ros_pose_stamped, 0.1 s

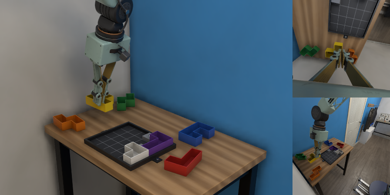R 849 480 112, -1 28 -96, -100 -5 0, 1. Camera 127 -513 607, 64 67 -37, 72 -69 0
pose: {position: {x: 0.8494, y: 0.4800, z: 0.1124}, orientation: {x: -0.717, y: 0.683, z: 0.101, w: 0.100}}
gripper: {position: 0.0006}

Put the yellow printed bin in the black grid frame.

pose: {position: {x: 0.8490, y: 0.4623, z: 0.1132}, orientation: {x: -0.768, y: 0.625, z: 0.109, w: 0.088}}
gripper: {position: 0.0000}
